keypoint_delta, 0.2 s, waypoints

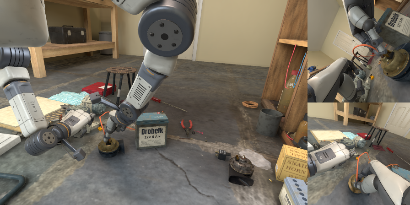R -152 356 554, -40 92 1, -15 -7 99, 0, tips 15 38 125, 17 52 126, 6 44 66, -10 42 58, -22 41 53. L -242 363 625, -5 67 74, -44 65 -62, 8, tips 18 -31 106, 18 -63 108, 6 -44 74, -10 -40 66, -22 -39 59. Camera 441, 1 37 93, 100 -4 0

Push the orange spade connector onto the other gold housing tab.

R501511496504501498504501499t506545473i509458471m500501499r500500499l500500499 L500501500502497503498503497t500500500i500501500m500500500r500500500l501500500
